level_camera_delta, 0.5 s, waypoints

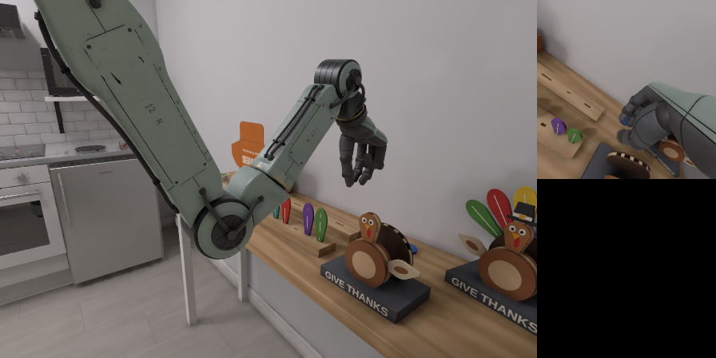R 211 201 689, -2 100 7, 78 -3 62, 16, tips 19 39 149, 31 73 150, 8 74 149, -13 49 79. Base. Camera 429, 0 28 96, 100 0 0

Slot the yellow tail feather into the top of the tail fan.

R390507657461502473501t500500500i500500500m500500500r500500499 B500500500
